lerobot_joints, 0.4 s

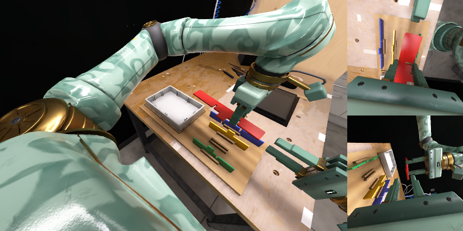R joints 64 54 -71 120 -34 27 -5, 425 -30 191, 8 100 -2, -4 2 100, 30. L joints 108 27 -82 107 144 -124 30, 435 84 208, 1 1 -100, -100 9 -1, 37. Torso joints 294. Base. Head 46 48. Camera 139 56 468, 47 48 -74, 72 -70 0
{"right_j1.pos": 63.7, "right_j2.pos": 54.3, "right_j3.pos": -70.9, "right_j4.pos": 119.8, "right_j5.pos": -33.6, "right_j6.pos": 27.4, "right_j7.pos": -5.2, "right_grip.pos": 27, "left_j1.pos": 108.1, "left_j2.pos": 27.1, "left_j3.pos": -81.6, "left_j4.pos": 107.2, "left_j5.pos": 144.3, "left_j6.pos": -124.1, "left_j7.pos": 29.6, "left_grip.pos": 34, "t1.pos": 294.1, "forward.pos": 0.0, "left.pos": 0.0, "turn_left.pos": 0.0, "pan.pos": 45.7, "tilt.pos": 48.0}

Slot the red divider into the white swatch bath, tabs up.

{"right_j1.pos": 63.0, "right_j2.pos": 53.9, "right_j3.pos": -70.7, "right_j4.pos": 119.7, "right_j5.pos": -32.3, "right_j6.pos": 26.3, "right_j7.pos": -4.1, "right_grip.pos": 27, "left_j1.pos": 108.1, "left_j2.pos": 27.1, "left_j3.pos": -81.6, "left_j4.pos": 107.2, "left_j5.pos": 144.3, "left_j6.pos": -124.1, "left_j7.pos": 29.7, "left_grip.pos": 25, "t1.pos": 294.2, "forward.pos": 0.0, "left.pos": 0.0, "turn_left.pos": 0.0, "pan.pos": 45.7, "tilt.pos": 48.0}
